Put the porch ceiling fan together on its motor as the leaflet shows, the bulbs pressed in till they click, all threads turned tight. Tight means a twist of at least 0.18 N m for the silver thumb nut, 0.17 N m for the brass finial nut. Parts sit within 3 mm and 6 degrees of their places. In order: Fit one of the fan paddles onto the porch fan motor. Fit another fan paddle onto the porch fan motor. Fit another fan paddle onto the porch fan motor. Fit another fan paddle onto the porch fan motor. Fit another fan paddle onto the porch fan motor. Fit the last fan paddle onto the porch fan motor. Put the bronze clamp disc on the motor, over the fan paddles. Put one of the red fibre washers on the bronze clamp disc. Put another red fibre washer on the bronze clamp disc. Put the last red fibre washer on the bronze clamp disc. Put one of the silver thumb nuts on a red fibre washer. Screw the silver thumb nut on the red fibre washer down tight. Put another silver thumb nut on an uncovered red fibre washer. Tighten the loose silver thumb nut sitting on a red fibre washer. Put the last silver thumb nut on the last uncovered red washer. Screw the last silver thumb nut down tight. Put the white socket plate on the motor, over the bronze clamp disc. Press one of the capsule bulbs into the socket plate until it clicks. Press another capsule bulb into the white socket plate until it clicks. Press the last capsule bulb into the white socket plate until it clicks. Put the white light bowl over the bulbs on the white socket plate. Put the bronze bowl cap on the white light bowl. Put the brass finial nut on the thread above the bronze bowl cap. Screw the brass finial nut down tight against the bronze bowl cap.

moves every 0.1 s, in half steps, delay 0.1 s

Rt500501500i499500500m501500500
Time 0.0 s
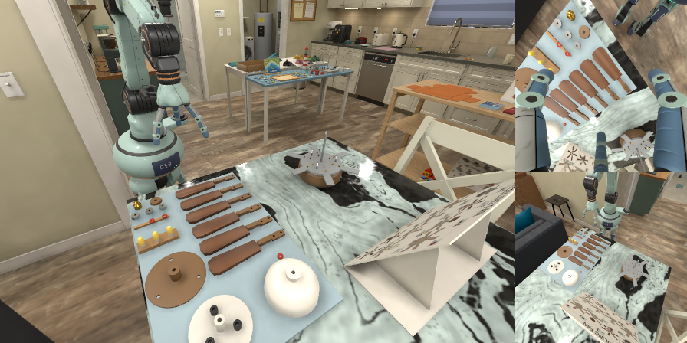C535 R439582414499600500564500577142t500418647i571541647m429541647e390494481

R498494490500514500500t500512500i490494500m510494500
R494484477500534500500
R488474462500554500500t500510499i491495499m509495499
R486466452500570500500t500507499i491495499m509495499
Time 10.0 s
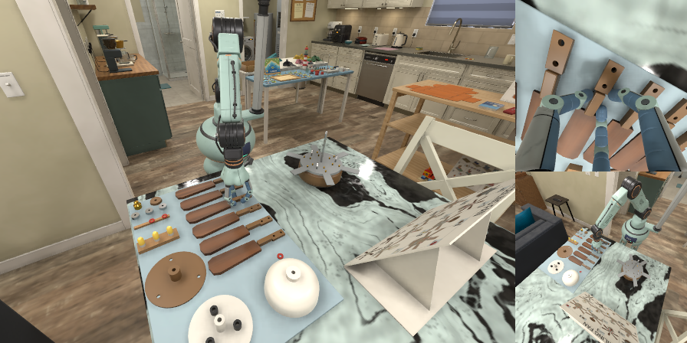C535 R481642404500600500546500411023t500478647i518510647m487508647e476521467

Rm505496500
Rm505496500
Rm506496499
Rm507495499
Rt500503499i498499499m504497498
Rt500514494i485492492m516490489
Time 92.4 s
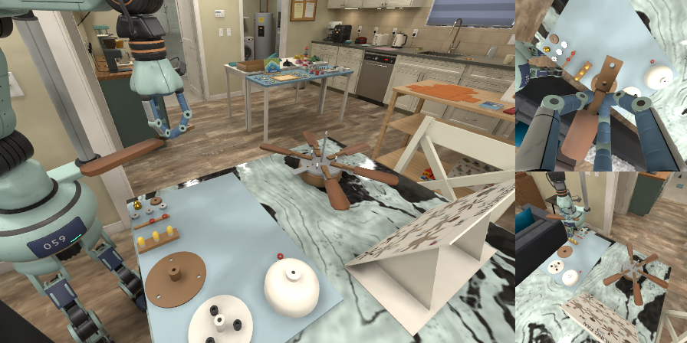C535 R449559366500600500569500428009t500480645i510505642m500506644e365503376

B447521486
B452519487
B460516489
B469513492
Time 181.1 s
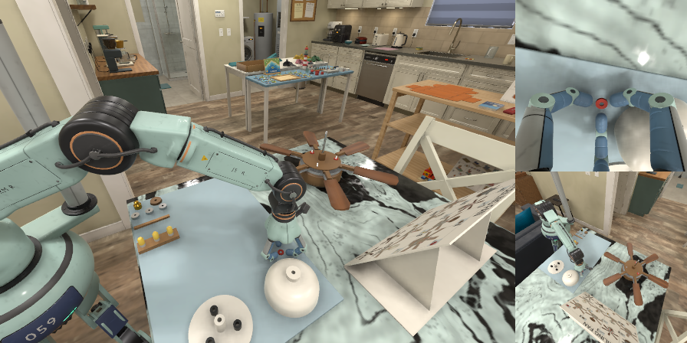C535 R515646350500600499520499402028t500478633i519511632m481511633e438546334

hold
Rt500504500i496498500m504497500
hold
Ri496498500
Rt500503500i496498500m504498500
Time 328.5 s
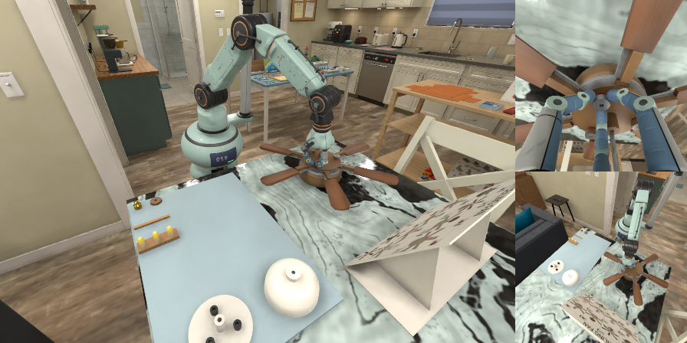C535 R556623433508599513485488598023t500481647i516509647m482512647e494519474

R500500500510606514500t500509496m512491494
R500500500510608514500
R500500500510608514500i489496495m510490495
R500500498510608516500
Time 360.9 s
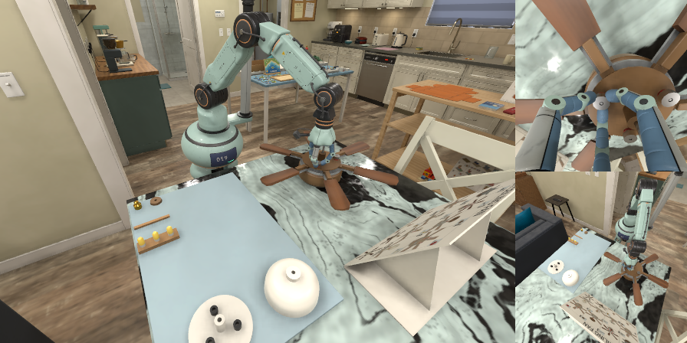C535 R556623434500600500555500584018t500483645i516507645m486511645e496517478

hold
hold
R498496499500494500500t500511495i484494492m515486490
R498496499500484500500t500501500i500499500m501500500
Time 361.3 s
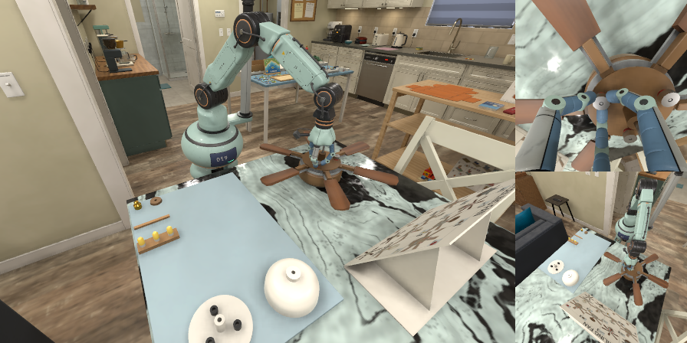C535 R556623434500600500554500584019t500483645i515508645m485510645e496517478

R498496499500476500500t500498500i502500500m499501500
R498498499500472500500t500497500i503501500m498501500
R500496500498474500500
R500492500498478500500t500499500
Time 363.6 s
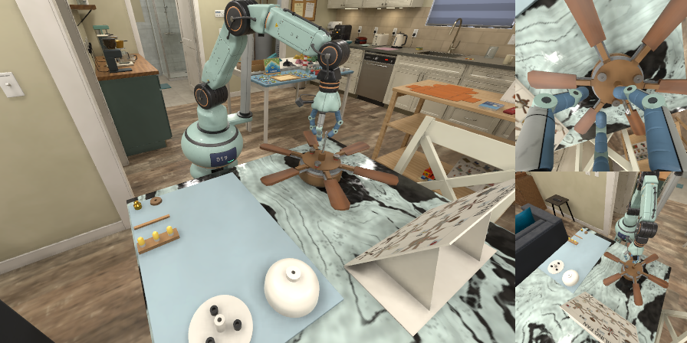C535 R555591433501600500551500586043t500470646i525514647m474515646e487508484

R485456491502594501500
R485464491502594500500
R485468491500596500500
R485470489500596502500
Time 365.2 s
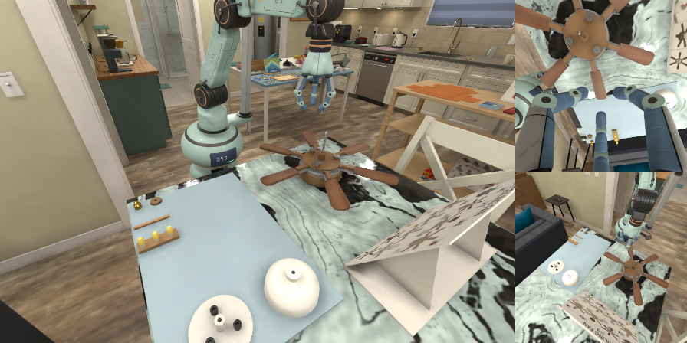C535 R542564425500600500469500405043t500470646i525514647m474515646e479504485

R488482493500580502500
R490486494500562500500
R495492497500534500500
hold
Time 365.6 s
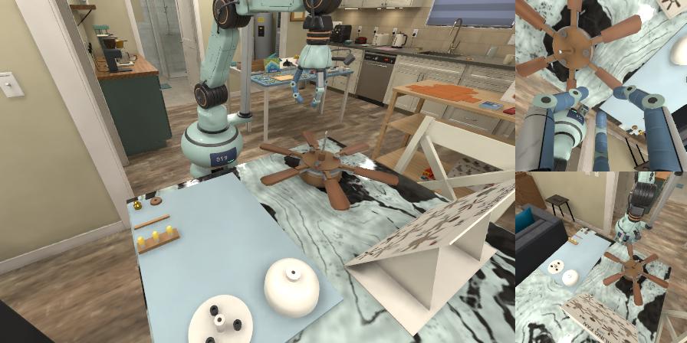C535 R539560424500600500421500439043t500470646i525515647m474515646e478504485

hold
hold
B499495500
B498487499
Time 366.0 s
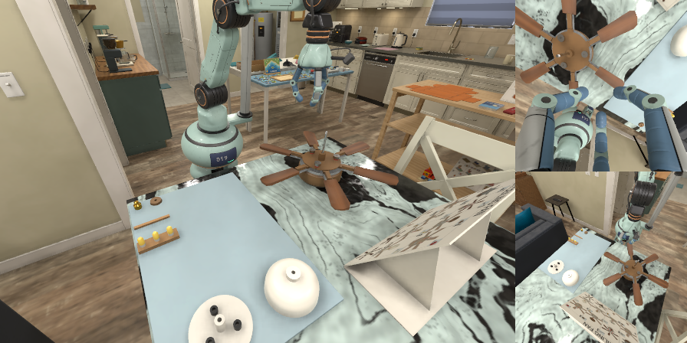C535 R539559424500600500418500442043t500470646i525515647m474515646e478504485

B497479499
B497474499
B497472499
R500500500 B496474499
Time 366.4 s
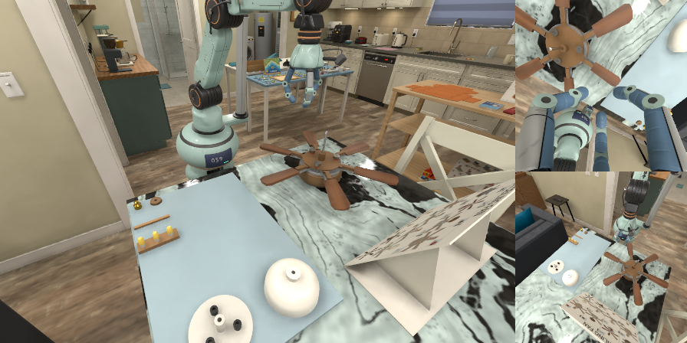C535 R531559420500600500418500442043t500470646i525515647m474515646e471504482

B497479499
B498487499
hold
B500499501
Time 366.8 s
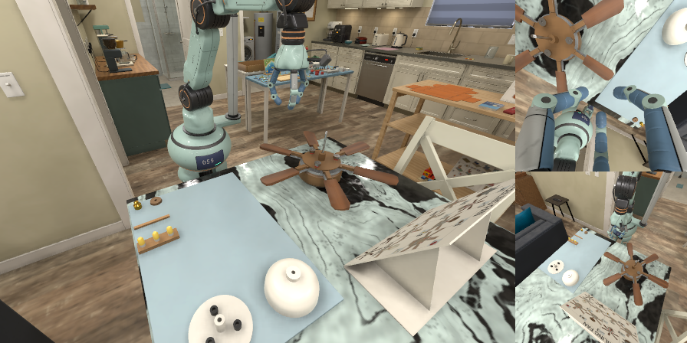C535 R522559416500600500418500443043t500470646i525515647m474515646e462504478

B499496502
B498492502
B497488502
B496484503
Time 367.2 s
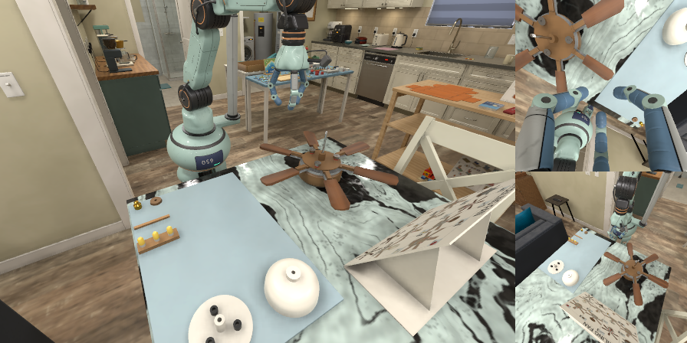C535 R521559417500600500418500442043t500470646i525515647m474515646e460504478

B495481504
B494479505
B493476505
B493474506
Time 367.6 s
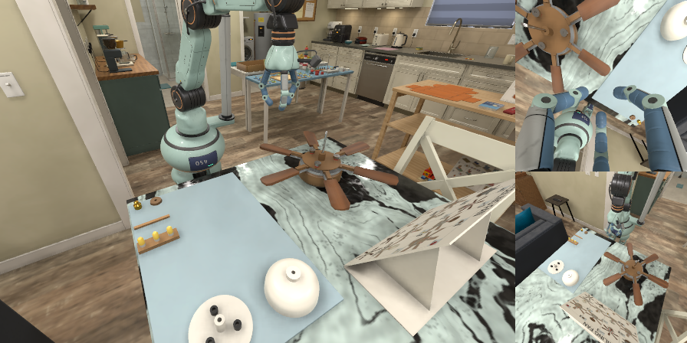C535 R514559415500600500419500441043t500470646i525515647m474515646e453504476

B493472506
B492470507
B492468507
B491465508
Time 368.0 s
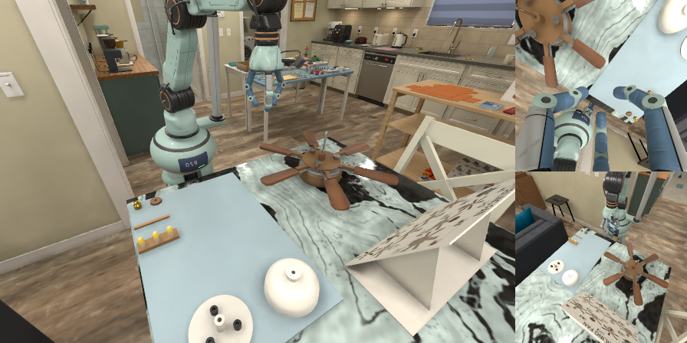C535 R504559413500600500420500440043t500470646i525515647m474515646e441504473

B491464508
B490463508
B490463508
B490462508
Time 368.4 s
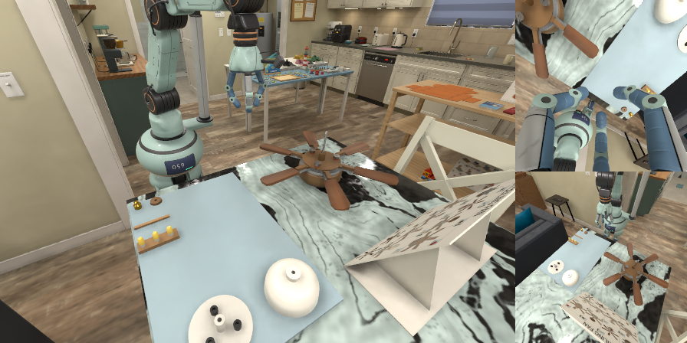C535 R490559411500600500422500438043t500470646i525515647m474515646e426504469

B490461508
B490461509
B490462509
B490462508
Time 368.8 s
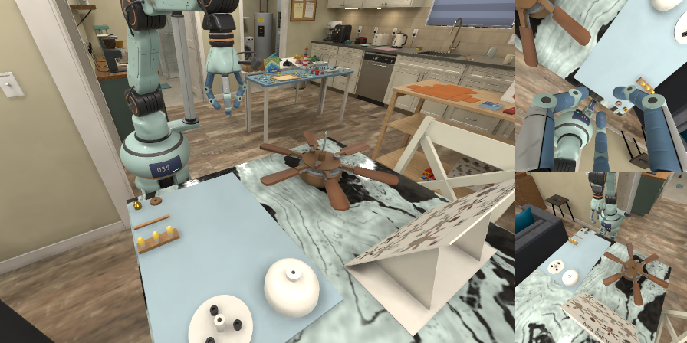C535 R476559407500600500423500436043t500470646i525515647m474515646e411504464

B490462508
B491463508
B491465508
B491467507
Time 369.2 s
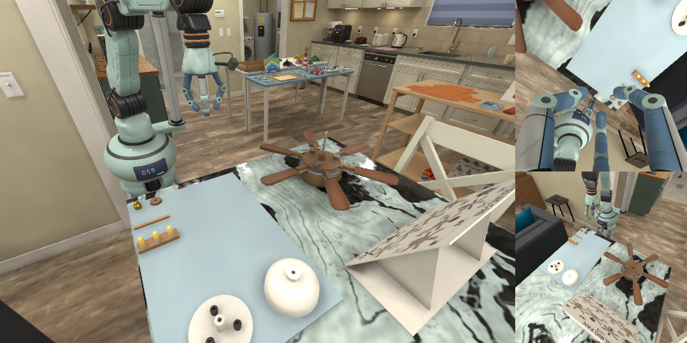C535 R462559404500600500425500434043t500470646i525515647m474515646e395504458

B492468507
B492470507
B493473506
B494476505
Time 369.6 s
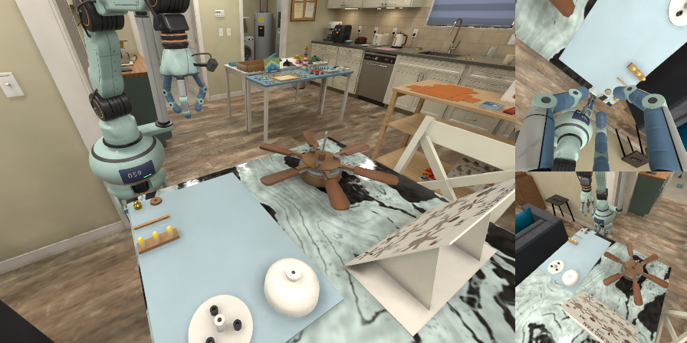C535 R450559400500600500426500432043t500470646i525515647m474515646e382504454

B494478505
B495481504
B496484504
B496487503
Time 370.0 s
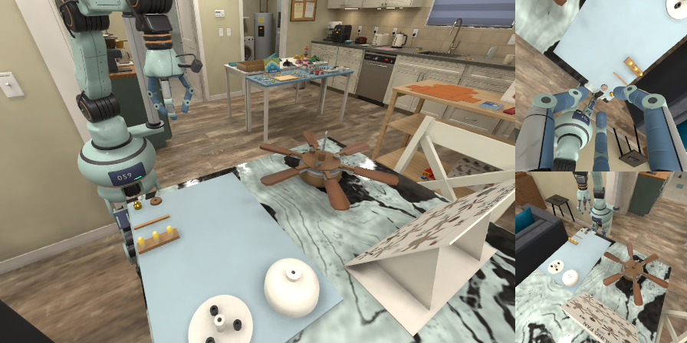C535 R442559398500600500427500431043t500470646i525515647m474515646e373504450

B497490502
B498493501
hold
B500498501
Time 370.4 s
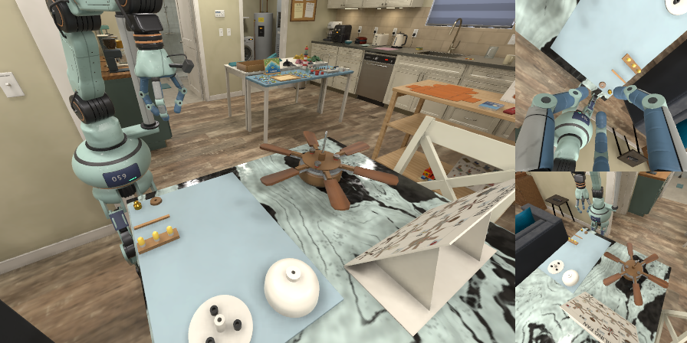C535 R438559397500600500428500431043t500470646i525515647m474515646e369504448

B501495502
B503491504
B504486506
B505481508
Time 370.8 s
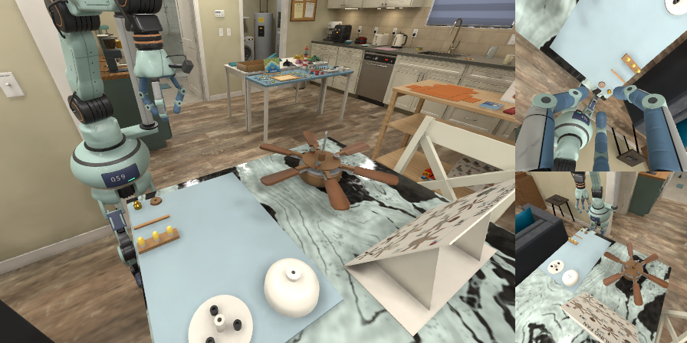C535 R438559396500600500428500430043t500470646i525515647m474515646e368504447

B506477509
B507474510
B508471512
B509468513
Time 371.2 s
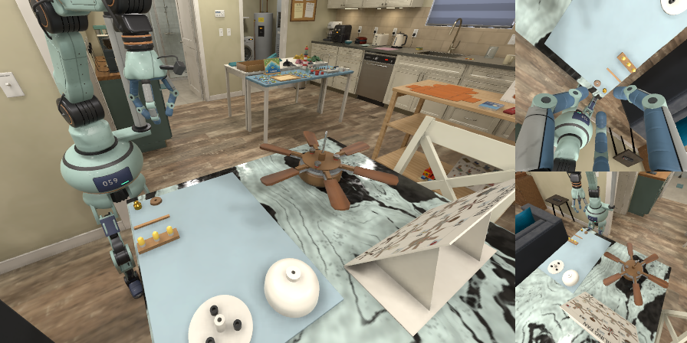C535 R434559391500600500430500428043t500470646i525515647m474515646e363504440

B510466514
B510465514
B510464515
B510463515
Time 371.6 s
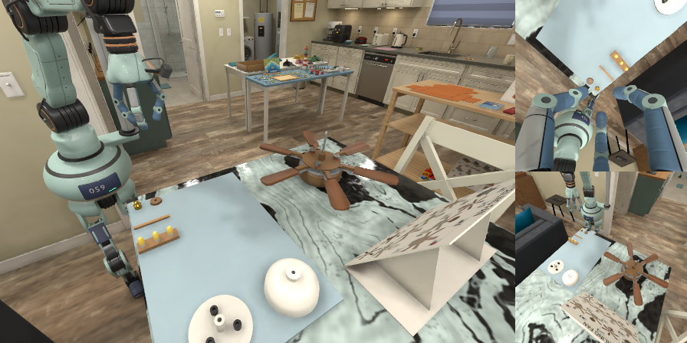C535 R428559382500600500433500426043t500470646i525515647m474515646e356504428

B510463515
B510465514
B510466514
B509468513
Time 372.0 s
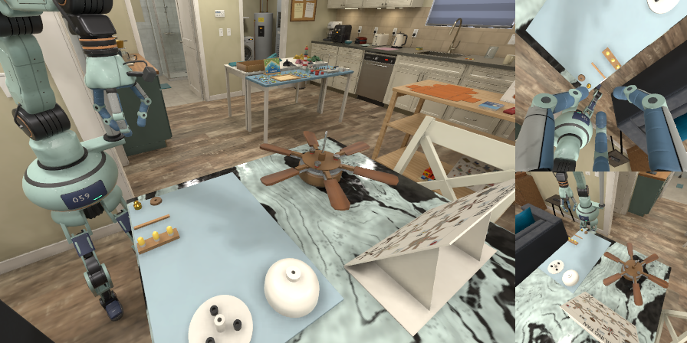C535 R423559373500600500437500423043t500470646i525515647m474515646e348504416

B508471512
B507475511
B506478509
B505482507
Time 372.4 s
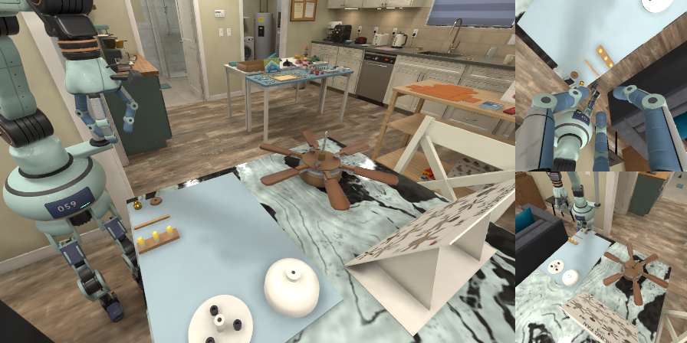C535 R419559365500600500440500420043t500470646i525515647m474515646e343504405

B504486505
B503491504
hold
B504498501
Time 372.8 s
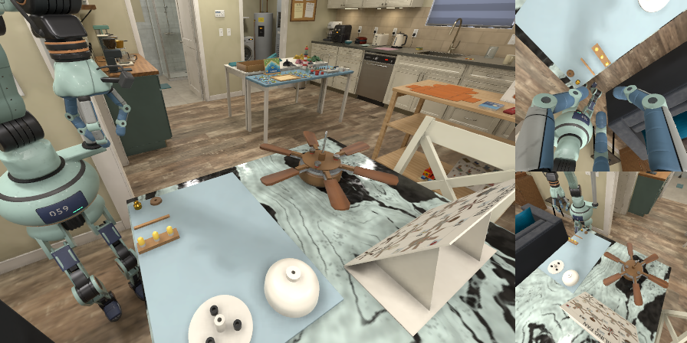C535 R417559361500600500441500419043t500470646i525515647m474515646e340504400

B513495503
B525489507
B536485509
B546481511
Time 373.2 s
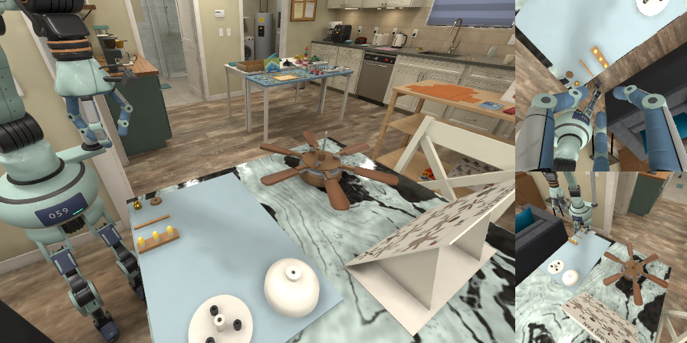C535 R420559358500600499442499419043t500470646i525515647m474515646e343504395

B553478513
B556477514
B558477515
B557477515
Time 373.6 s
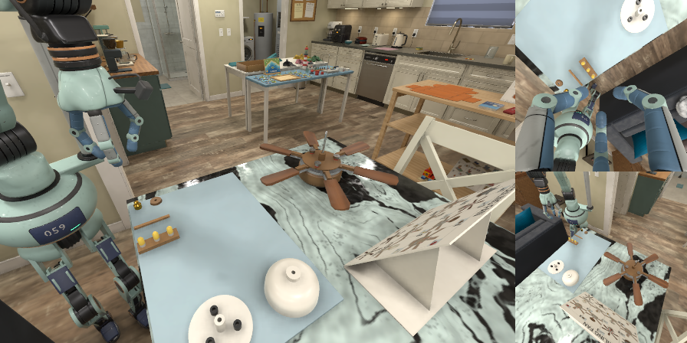C535 R434559340500600500445500416043t500470646i525515647m474515646e355504375

B553479514
B548481512
B540484510
B529488508
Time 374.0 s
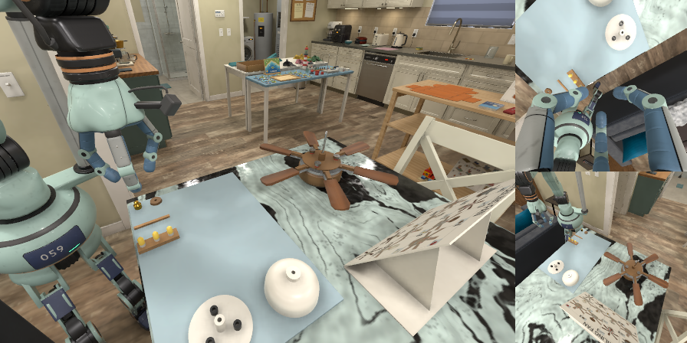C535 R449559323500600500449500414043t500470646i525515647m474515646e369504355

B518492505
B507497502
hold
hold
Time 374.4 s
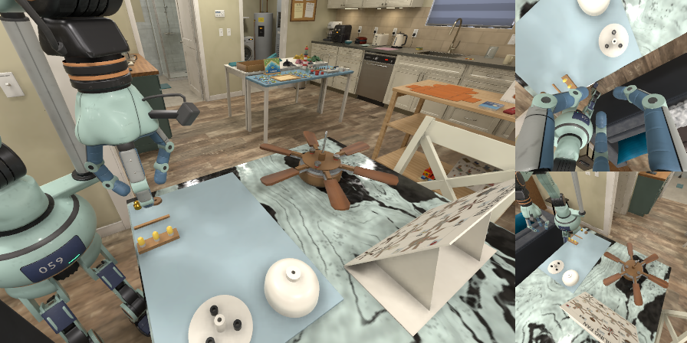C535 R455559316500600500450500413043t500470646i525515647m474515646e374504347

hold
hold
hold
hold
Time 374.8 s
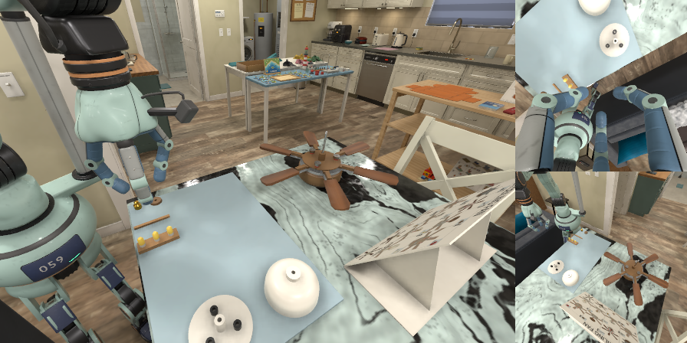C535 R455559317500600500450500413043t500470646i525515647m474515646e374504347

hold
R511526493
R523556484
R533580477
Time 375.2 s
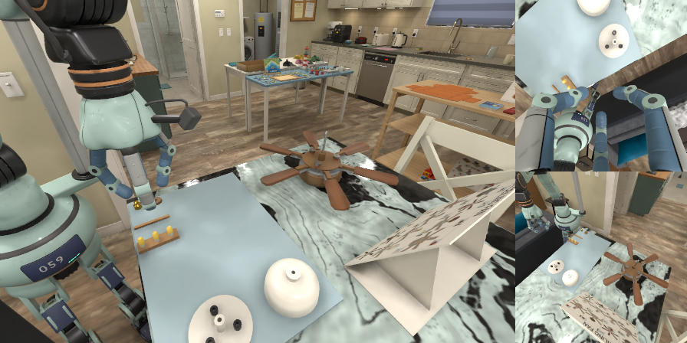C535 R456563316500600500450500413043t500470646i525515647m474515646e375504347

R539594476
R541600473
R543602473500502498500
R542604471
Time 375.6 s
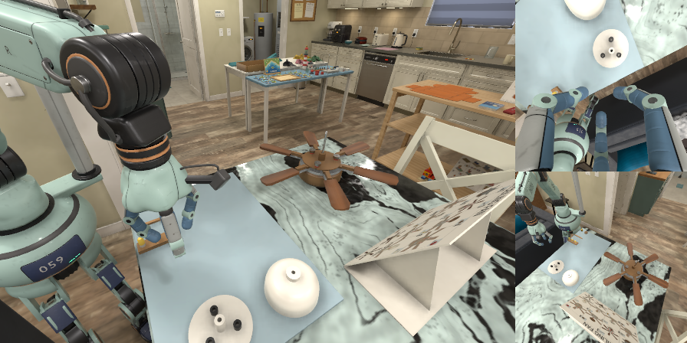C535 R465584311499600500450500413043t500470646i525515647m474515646e384511343

R542602471
R541600473
R539600476
R532596479
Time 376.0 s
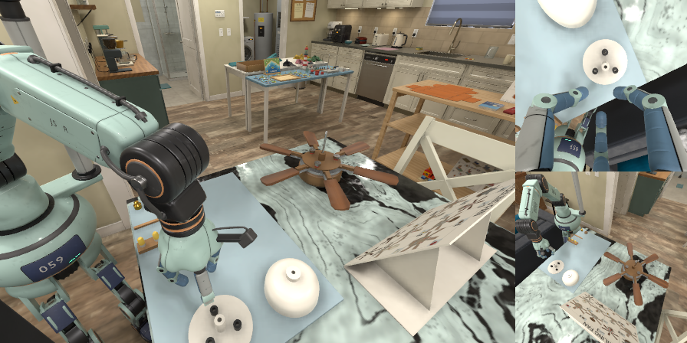C535 R474606305499600500449500414043t500470646i525515647m474515646e395524337

R523590484
R512570491
R503552497
R500528500
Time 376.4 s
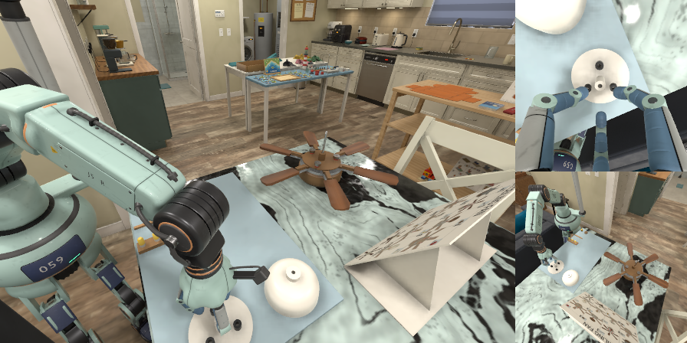C535 R478624302500600500449500414043t500470646i525515647m474515646e402535334

R500508500
hold
hold
R501520504500496500500
R503540505500492500500
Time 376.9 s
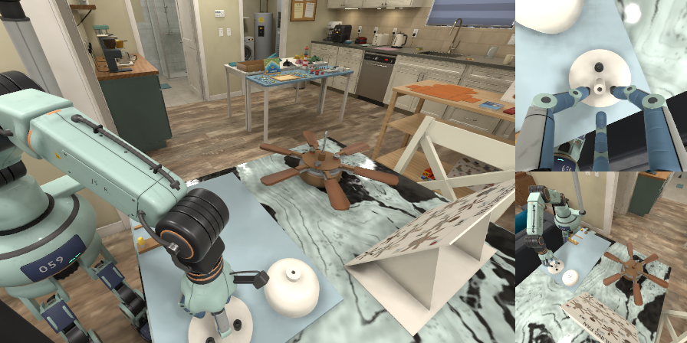C535 R478626302500600500450500414043t500470646i525515647m474515646e403536334

R503548503500494500500
R502542501
R500532500
R500522500
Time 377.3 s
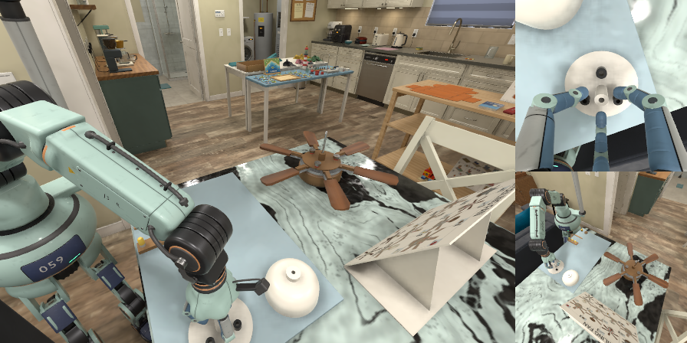C535 R479636303500600500453500412043t500470646i525515647m474515646e405540333

R500512500
R500504500
hold
hold
Rt500511500i490494500m510494500
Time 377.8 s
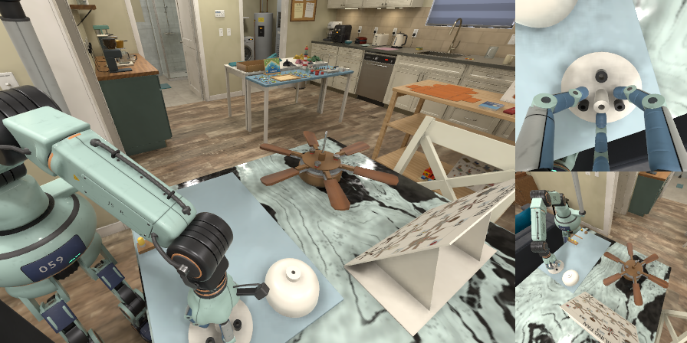C535 R479639303500600500453500412043t500470646i525515647m474515646e405541333

hold
Rt500511500i489494500m510494500
Rt500511500i490495500m510494500
Rt500504498i493496497m506497497
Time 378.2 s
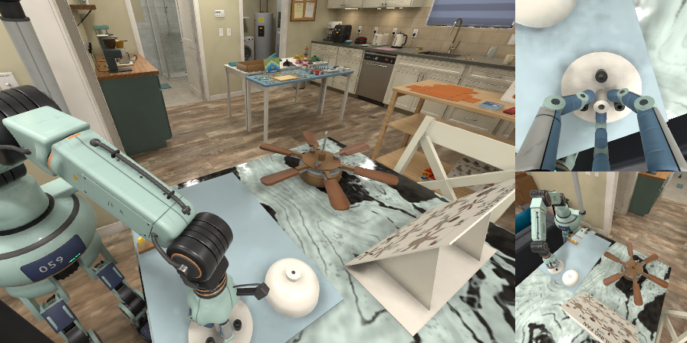C535 R479639303500600500453500412021t500482646i516509647m484509647e405541333

Rt500509495i487492491m512493492
Rt500511493i483490488m516491489
R500500500i485491490m515492491
hold
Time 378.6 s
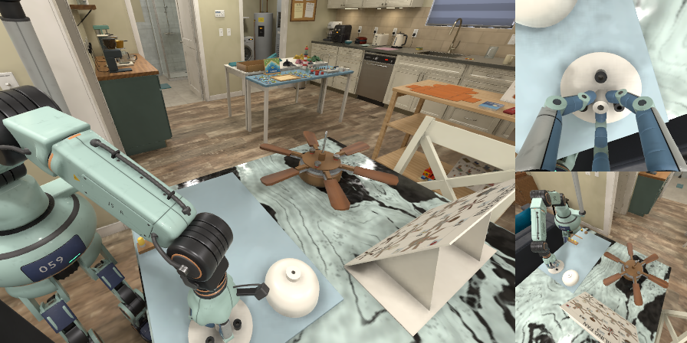C535 R479639303500600500453500412016t500483646i514508646m486508646e405541333

hold
R500488500
R500472500500498500500
R496444507500494500500
R492418518500488500500
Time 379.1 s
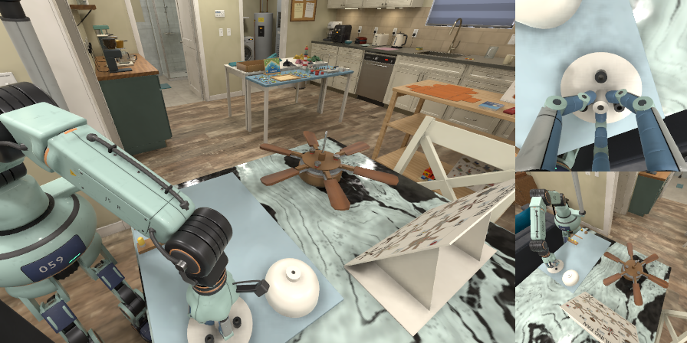C535 R479635303500600500454500411017t500483646i514508646m486508646e405540333

R481406538500472500500t500513493i483490490m516491490
R471406557500458500500t500515492i481489488m518490488
R466404569500448500500t500516491i479487486m521488487
R463406573500444502500
